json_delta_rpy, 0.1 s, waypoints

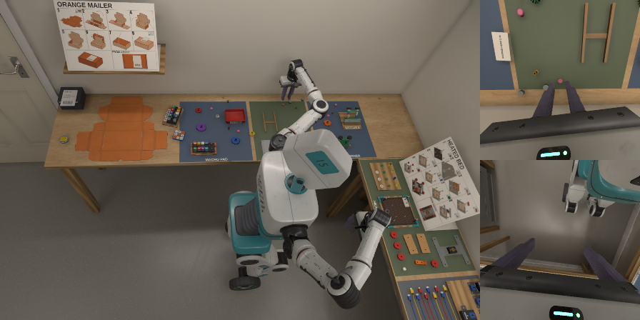R 303 -217 1064, 0 0 -100, 0 100 0, 128. L 214 733 878, -1 -1 -100, -99 -13 1, 29. Base. Camera -340 -582 2394, 13 50 -86, 99 -9 10

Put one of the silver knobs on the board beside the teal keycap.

{"right": {"position": {"x": -0.1, "y": 0.0, "z": -1.2}}, "left": {"position": {"x": 48.0, "y": 30.8, "z": -25.0}, "rotation": {"roll": 0.4, "pitch": -0.4, "yaw": -5.4}}, "base": {"forward": -0.5, "left": 0.0, "turn_left": 0.0}}
